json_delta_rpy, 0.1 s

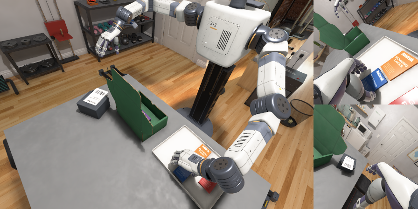R 553 -402 212, 26 5 -97, 95 17 26, 96, tips 15 -12 123, 21 106 124, 4 106 125, -13 107 122, -28 104 102. L 647 279 41, 0 -2 -100, 8 100 -2, 71, tips 15 -4 125, 21 -90 125, 4 -90 126, -12 -90 122, -28 -92 108. Base. Camera 930 329 655, -51 -45 -73, -72 69 8

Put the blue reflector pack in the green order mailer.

{"left": {"position": {"x": 0.3, "y": 0.1, "z": -4.9}}}
